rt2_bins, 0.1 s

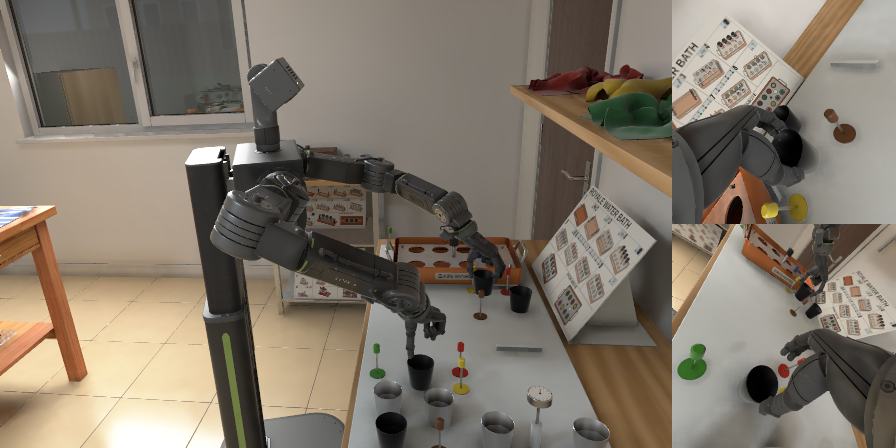R 323 -443 110, 0 0 -100, 72 69 -1, 66, tips 13 0 105, 20 78 105, 5 79 105, -8 34 55, -18 33 50. L 582 -156 93, 0 0 -100, -82 57 0, 48, tips 12 -10 105, 20 -70 105, 5 -70 105, -8 -33 50, -18 -33 45. Base. Camera 61 -1298 709, 11 93 -35, 99 -14 -6

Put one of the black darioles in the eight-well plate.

0 128 128 128 128 128 128 47 128 128 128 128 128 128 128 128 128 128 128 128 128 128 128 133 139 140 128 128 135 150 128 128 128 128 128 128 128 128 128 128 128 128 128 128 128 128 128 128
